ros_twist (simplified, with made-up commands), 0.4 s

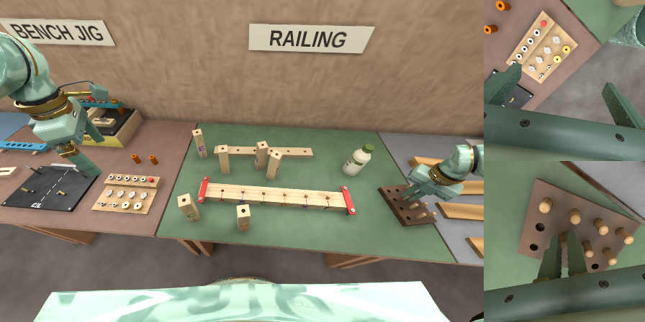R 388 -611 867, 0 0 -100, -78 -63 0, 10. L 406 352 1105, -1 0 -100, -92 -40 1, 110. Base. Head -1 52. Camera 125 -2 1417, 62 -1 -78, -2 -100 0

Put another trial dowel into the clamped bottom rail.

right_twist: {linear: {x: 0.002, y: 0.005, z: 0.062}, angular: {x: 0.00, y: 0.00, z: 0.00}}
right_gripper: {position: 0.000}
left_twist: {linear: {x: 0.000, y: 0.000, z: 0.000}, angular: {x: 0.00, y: 0.00, z: 0.00}}
left_gripper: {position: 0.110}
cmd_vel: {linear: {x: 0.000, y: 0.000}, angular: {z: 0.000}}
head: {pan: 0.00, tilt: 0.00}
